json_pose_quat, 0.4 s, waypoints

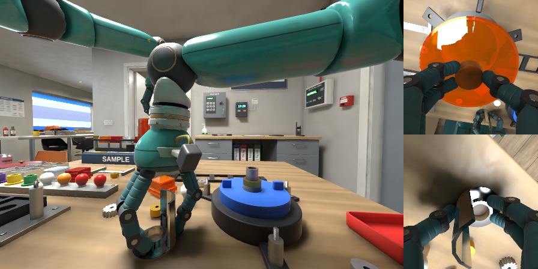R 356 143 19, -5 4 -100, -79 61 7, 37, tips 0 -25 145, 12 27 146, -12 31 147. L 609 332 226, 0 0 -100, 37 -93 0, 25, tips 0 21 145, 12 -20 146, -12 -22 146. Base. Camera 186 28 163, 95 31 -3, 31 -95 0
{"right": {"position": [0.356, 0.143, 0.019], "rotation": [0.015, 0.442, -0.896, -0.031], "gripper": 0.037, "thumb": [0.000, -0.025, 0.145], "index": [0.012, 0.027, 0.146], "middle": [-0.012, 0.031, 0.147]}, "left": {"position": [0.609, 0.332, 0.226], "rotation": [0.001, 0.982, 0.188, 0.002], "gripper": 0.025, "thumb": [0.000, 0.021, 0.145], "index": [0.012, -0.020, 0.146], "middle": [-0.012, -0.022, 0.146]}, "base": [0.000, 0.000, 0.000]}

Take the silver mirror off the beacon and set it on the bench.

{"right": {"position": [0.356, 0.142, 0.018], "rotation": [0.016, 0.446, -0.894, -0.031], "gripper": 0.042, "thumb": [0.000, -0.028, 0.145], "index": [0.012, 0.031, 0.146], "middle": [-0.012, 0.035, 0.147]}, "left": {"position": [0.609, 0.332, 0.227], "gripper": 0.010, "thumb": [0.000, 0.002, 0.138], "index": [0.012, -0.004, 0.140], "middle": [-0.012, -0.005, 0.140]}}
